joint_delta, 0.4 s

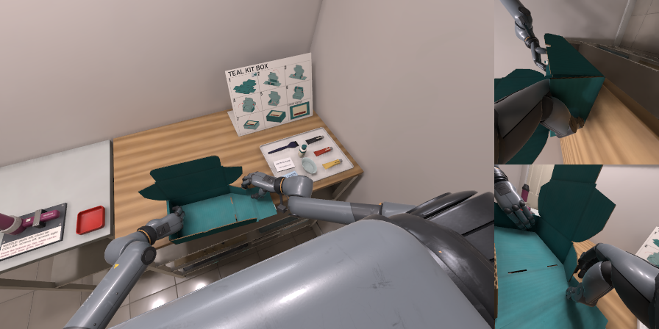R joints -2 51 -52 96 17 4 32, 434 -162 881, 16 40 -90, 81 47 35, 29, tips 17 24 123, 26 70 125, 6 70 125, -15 70 121. L joints -9 39 -39 105 49 -21 -89, 445 140 874, 70 -2 -72, 6 100 3, 4, tips 15 -35 123, 24 -55 124, 6 -56 124, -13 -56 121. Torso joints 872. Base. Camera 113 -28 1613, 51 -20 -84, -36 -93 0

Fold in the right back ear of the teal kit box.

R392418571577379376414499t500500500i500499500m500499500r500500500 L509507486482523528476496t505475489i499514494m500508497r500503499 B500500500
